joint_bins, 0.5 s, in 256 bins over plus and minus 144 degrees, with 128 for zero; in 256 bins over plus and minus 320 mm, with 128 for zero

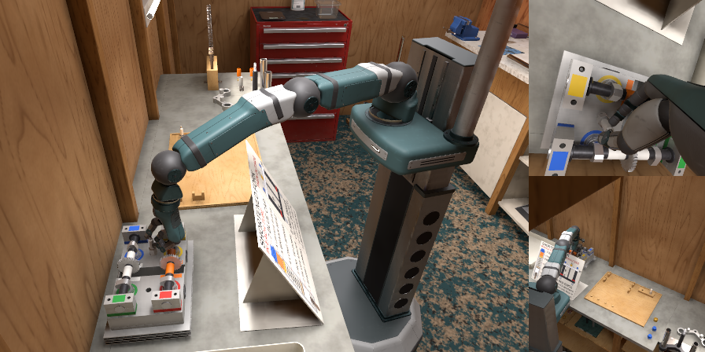R joints -15 79 31 57 -127, 787 154 131, 63 -33 -71, -49 53 -69, 6, tips 18 30 125, 16 58 125, 7 44 71. Torso joints 759. Base. Camera 736 914 846, -25 -78 -58, -96 29 2

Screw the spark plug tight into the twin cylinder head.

129 127 129 120 175 0 128 128 128 128 128 128 128 128 126 128 128 128 128
